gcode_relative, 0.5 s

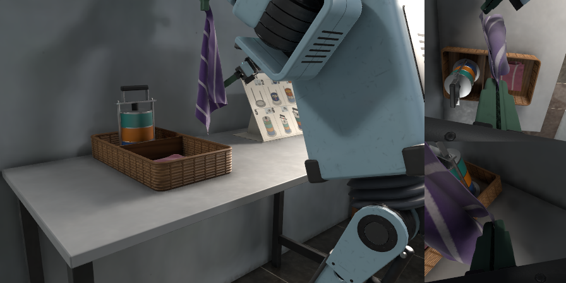R 528 -47 225, 58 56 -59, 70 -71 1, 2. L 498 56 481, 0 0 -100, -99 16 0, 2. Base. Camera -365 800 304, 73 -65 -22, -67 -74 0

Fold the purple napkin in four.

T1 G91 G1 X-6.3 Y-7.4 Z2.4 A-2.0 B1.5 C1.5 S0.0
T2 G91 G1 X-5.4 Y2.1 Z-3.1 A0.4 B0.0 C0.2 S0.0
